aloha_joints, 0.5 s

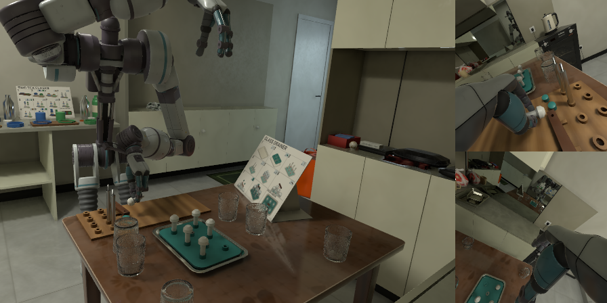R joints 107 13 -63 96 57 -109 70, 683 124 620, 0 0 -100, 100 0 0, 119, tips 21 -14 152, 30 130 154, 6 130 155. L joints -1 25 -49 138 -34 -82 64, 339 23 79, 18 -10 -98, -97 -20 -16, 1, tips 21 -43 153, 24 -73 155, 9 -55 79. Torso joints 536. Base. Camera 1494 -330 572, -81 53 -24, 53 85 7
[-0.025, 0.438, -0.855, 2.415, -0.601, -1.437, 1.118, 0.01, 0.021, -0.043, 0.153, 0.024, -0.073, 0.155, 0.009, -0.055, 0.079, 1.869, 0.225, -1.106, 1.683, 0.999, -1.895, 1.224, 1.00, 0.021, -0.014, 0.152, 0.030, 0.130, 0.154, 0.006, 0.130, 0.155, 0.536, 0.000, 0.000, 0.000]

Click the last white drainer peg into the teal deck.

[-0.115, 0.827, -0.459, 2.397, 0.313, -0.875, 0.906, 0.00, 0.023, -0.055, 0.149, 0.026, -0.061, 0.150, 0.009, -0.055, 0.079, 1.865, 0.226, -1.108, 1.682, 0.999, -1.893, 1.222, 1.00, 0.021, -0.014, 0.152, 0.030, 0.130, 0.154, 0.006, 0.130, 0.155, 0.537, 0.000, 0.000, 0.000]
